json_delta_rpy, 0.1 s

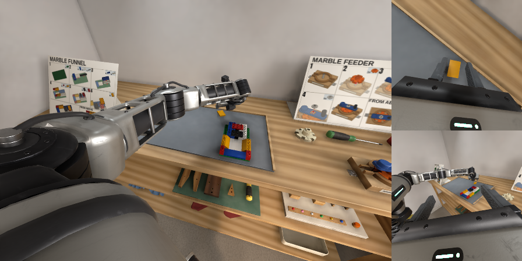R 370 -212 1134, 18 98 -10, 98 -18 1, 110. L 670 395 855, 39 56 -73, 82 -58 0, 44. Base. Head 43 40. Camera 102 58 1237, 56 52 -64, 68 -74 0

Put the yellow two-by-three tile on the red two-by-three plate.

{"left": {"position": {"x": -0.4, "y": -0.3, "z": -4.0}}}
